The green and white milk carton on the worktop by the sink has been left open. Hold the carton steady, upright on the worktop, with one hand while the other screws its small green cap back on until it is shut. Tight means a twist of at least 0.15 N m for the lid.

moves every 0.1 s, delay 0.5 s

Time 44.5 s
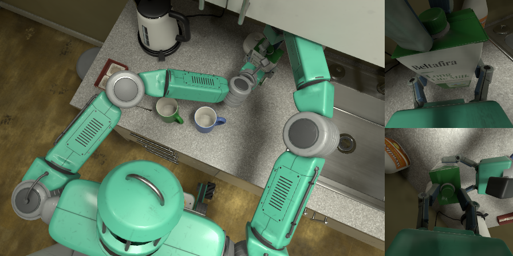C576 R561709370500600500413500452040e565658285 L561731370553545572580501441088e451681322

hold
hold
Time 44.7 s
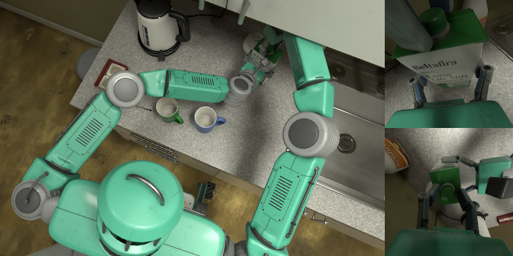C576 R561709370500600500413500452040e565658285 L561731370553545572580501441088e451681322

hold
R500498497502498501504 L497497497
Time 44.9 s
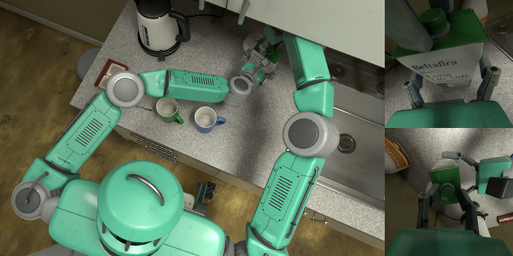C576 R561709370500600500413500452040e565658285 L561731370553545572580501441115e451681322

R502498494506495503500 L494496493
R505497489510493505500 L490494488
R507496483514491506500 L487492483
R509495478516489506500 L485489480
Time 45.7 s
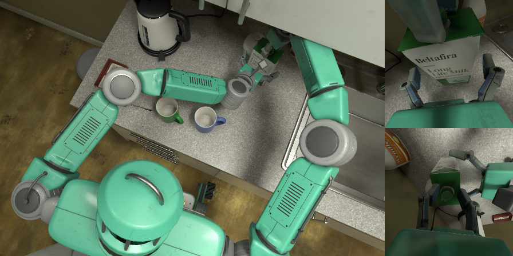C576 R562709369496600507416500446040e573654279 L559730368553545572580501441115e449679323

R515492467517490504500 L487483484
R514492470517490503500 L488485486
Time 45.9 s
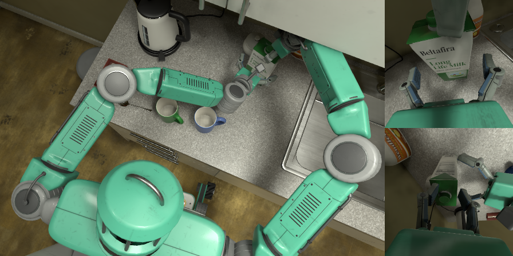C576 R564709365491598518420503440044e583651271 L556728364553545572580501441115e446676324

R513492473517491503500 L490486488
R509493479515492502500 L492488491
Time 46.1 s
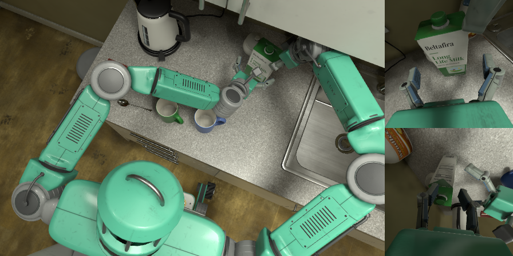C576 R568707357483594530426508434044e593649260 L552725358553545572580501440115e444673325

R506495484513493501500 L494491494
R503496490509495500500 L495494497
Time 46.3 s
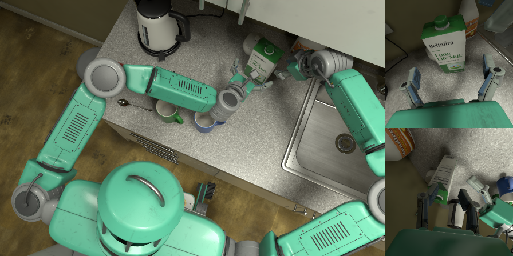C576 R571707352480590538429513431044e602650249 L550722356553545572580501440115e441669325

hold
L497498499
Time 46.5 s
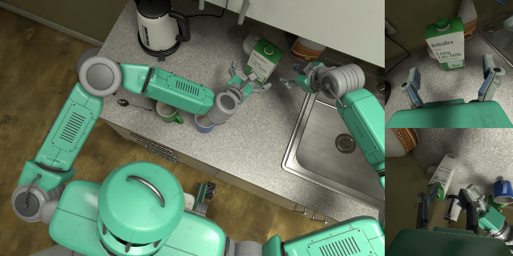C576 R575705344473583549435522427044e610653238 L547719352553545572580501440115e439667325

hold
hold
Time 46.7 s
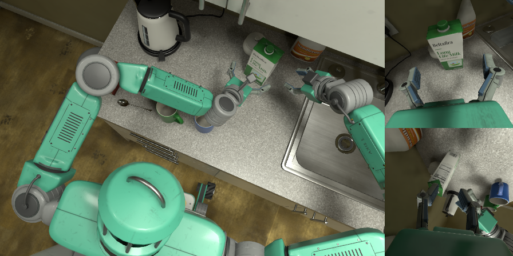C576 R577704341470578555437527427044e615658230 L547717351553545572580501440115e438665325

hold
hold
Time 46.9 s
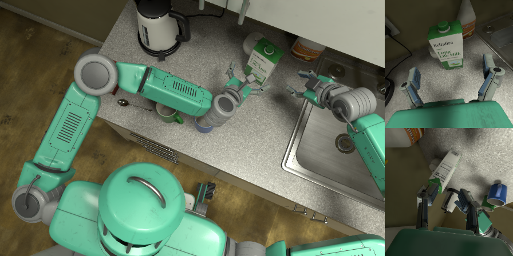C576 R578703339467573560441533427044e617661225 L546716350553545572580501441115e437664325

R499499500
hold
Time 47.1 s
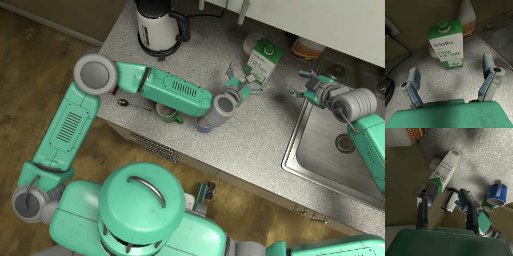C576 R578703339467573560441533427044e618661225 L546716350553545572580501441115e437664325

hold
hold
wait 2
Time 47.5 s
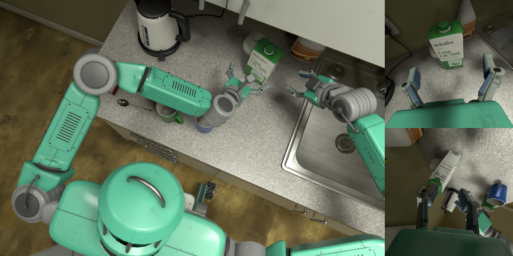C576 R578703339467574559441533427044e618661225 L546716350553545572580501441115e437664325

hold
hold
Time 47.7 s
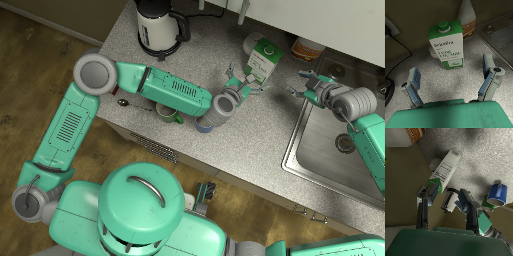C576 R578704339467574559441533427044e618661225 L546716350553545572580501441115e437664325

hold
hold
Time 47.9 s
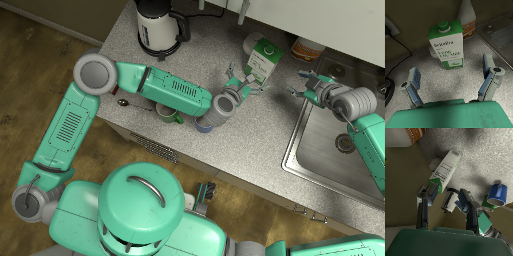C576 R578704339467574559441533427044e618661225 L546716350553545572580501441115e437664325

hold
hold
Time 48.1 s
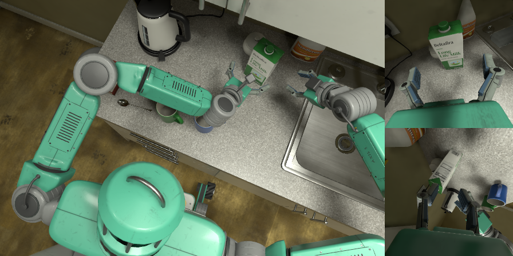C576 R578704339467574559441533427044e618661225 L546716350553545572580501441115e437664325

hold
hold
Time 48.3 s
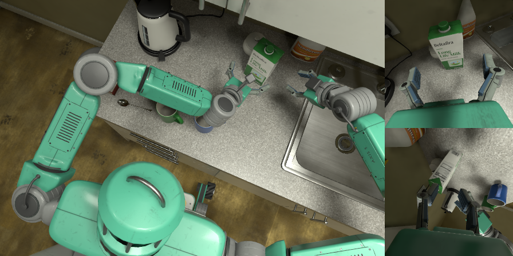C576 R578704339467574559441533427044e618661225 L546716350553545572580501441115e437664325

hold
hold
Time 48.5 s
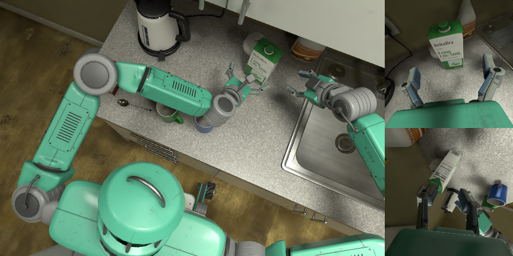C576 R578704339467574559441533427044e618661225 L546716350553545572580501441115e437664325

done
